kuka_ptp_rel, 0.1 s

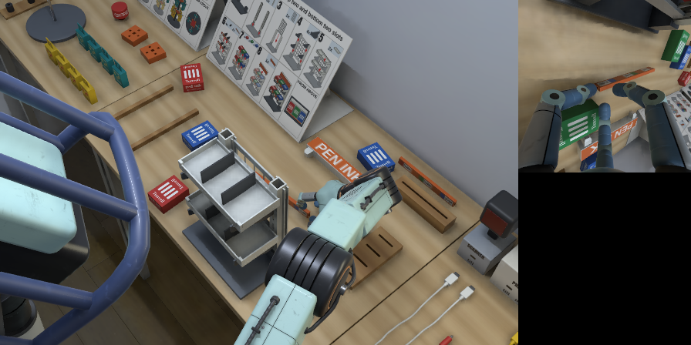R joints -20 59 60 41 55 -72, 586 366 901, -8 58 -81, 41 76 50, 27, tips 0 -21 147, 18 11 146, -18 11 146. Torso joints 298. Base. Camera -11 -186 2062, 39 48 -79, 77 -64 -1

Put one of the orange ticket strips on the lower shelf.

PTP_REL {A1 -0.22, A2 0.25, A3 -0.22, A4 0.00, A5 -0.15, A6 0.16}
GRIP(26.9)
